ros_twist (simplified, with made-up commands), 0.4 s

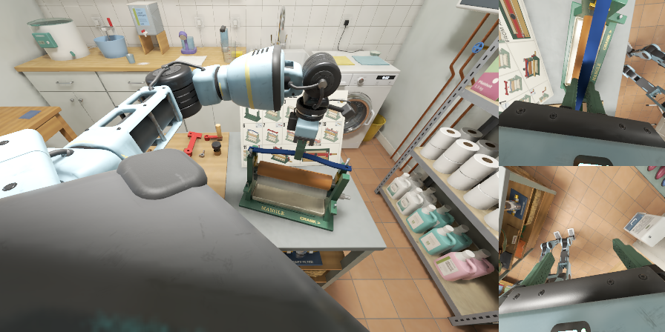R 307 -344 328, -1 0 -100, 0 -100 0, 110. L 502 232 227, 0 1 -100, -89 -46 0, 17. Base. Head 45 46. Camera 124 57 576, 50 49 -72, 70 -71 0

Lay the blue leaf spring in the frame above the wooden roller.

right_twist: {linear: {x: 0.000, y: 0.000, z: 0.000}, angular: {x: 0.00, y: 0.00, z: 0.00}}
right_gripper: {position: 0.110}
left_twist: {linear: {x: 0.001, y: -0.001, z: -0.016}, angular: {x: 0.00, y: 0.00, z: 0.00}}
left_gripper: {position: 0.009}
cmd_vel: {linear: {x: 0.000, y: 0.000}, angular: {z: 0.000}}
head: {pan: 0.00, tilt: 0.00}
